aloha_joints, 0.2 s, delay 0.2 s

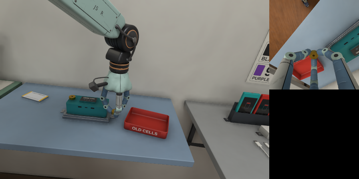R joints 37 28 84 7 60 -54, 433 -327 951, 0 0 -100, 97 24 0, 19, tips 0 -19 147, 15 8 146, -15 8 145. Torso joints 221. Camera -53 -348 1275, 90 -7 -44, -2 -99 12
[0.645, 0.497, 1.460, 0.126, 1.048, -0.939, 0.13, 0.000, -0.019, 0.147, 0.015, 0.008, 0.146, -0.015, 0.008, 0.145, 0.221]

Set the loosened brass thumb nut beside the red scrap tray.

[0.703, 0.489, 1.552, 0.137, 0.973, -0.264, 0.03, 0.000, -0.005, 0.141, 0.004, -0.002, 0.139, -0.006, 0.000, 0.140, 0.221]
